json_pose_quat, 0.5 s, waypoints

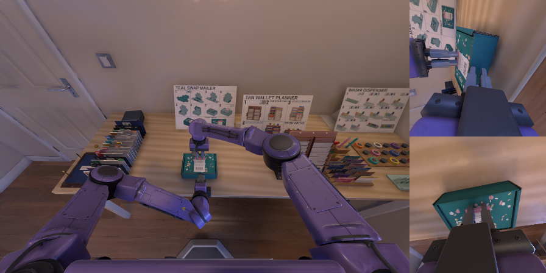R 552 26 78, -6 0 -100, -2 -100 0, 18. L 433 17 54, 87 -2 -50, -50 1 -87, 12. Base. Head 0 48. Camera 128 0 710, 67 0 -74, 0 -100 0
{"right": {"position": [0.552, 0.026, 0.078], "rotation": [0.001, 0.999, -0.009, -0.032], "gripper": 0.018}, "left": {"position": [0.433, 0.017, 0.054], "rotation": [0.351, -0.607, 0.616, -0.359], "gripper": 0.012}, "base": [0.000, 0.000, 0.000], "head": [0.000, 0.836]}

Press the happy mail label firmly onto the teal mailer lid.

{"right": {"position": [0.512, 0.027, 0.073], "rotation": [0.001, 0.999, -0.008, -0.035]}, "left": {"position": [0.439, 0.017, 0.052], "rotation": [0.350, -0.608, 0.617, -0.358]}, "head": [-0.001, 0.835]}
